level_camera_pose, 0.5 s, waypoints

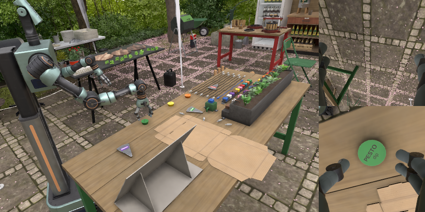R -164 775 1270, 0 100 0, 85 0 52, 70, tips 0 -43 145, 12 43 146, -12 44 147. L -522 684 1707, 34 94 -2, -68 26 69, 126, tips 0 75 145, 12 -74 147, -12 -74 147. Base. Camera 832, -4 48 88, 100 8 0
R459694567500600500585500552070t500500500i500500500m500500500 L369671677534594498432526569126t500500500i500500500m500500500 B500500500

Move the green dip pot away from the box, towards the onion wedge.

R459703568500600500585499552053t500508500i500491500m500491500
